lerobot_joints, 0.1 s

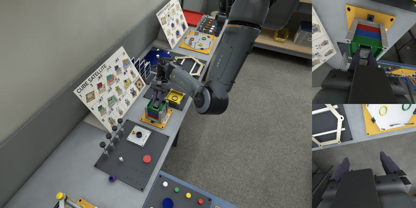R joints -17 102 -45 129 -30 -23 112, 170 -440 215, 0 0 -100, 0 -100 0, 94. L joints -1 31 -44 102 11 -99 -55, 319 267 113, 0 46 -89, -100 -1 0, 26. Torso joints 707. Base. Camera 47 858 862, 28 -59 -76, -90 -43 0
{"right_j1.pos": -16.8, "right_j2.pos": 102.1, "right_j3.pos": -44.9, "right_j4.pos": 128.7, "right_j5.pos": -29.7, "right_j6.pos": -22.6, "right_j7.pos": 112.0, "right_grip.pos": 100, "left_j1.pos": -1.3, "left_j2.pos": 30.6, "left_j3.pos": -44.5, "left_j4.pos": 101.7, "left_j5.pos": 11.1, "left_j6.pos": -98.9, "left_j7.pos": -55.1, "left_grip.pos": 27, "t1.pos": 707.2, "forward.pos": 0.0, "left.pos": 0.0, "turn_left.pos": 0.0}

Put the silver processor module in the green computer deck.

{"right_j1.pos": -16.8, "right_j2.pos": 102.1, "right_j3.pos": -44.9, "right_j4.pos": 128.7, "right_j5.pos": -29.7, "right_j6.pos": -22.6, "right_j7.pos": 112.0, "right_grip.pos": 100, "left_j1.pos": -1.6, "left_j2.pos": 30.2, "left_j3.pos": -44.2, "left_j4.pos": 100.5, "left_j5.pos": 11.1, "left_j6.pos": -97.3, "left_j7.pos": -55.2, "left_grip.pos": 0, "t1.pos": 707.2, "forward.pos": 0.0, "left.pos": 0.0, "turn_left.pos": 0.0}
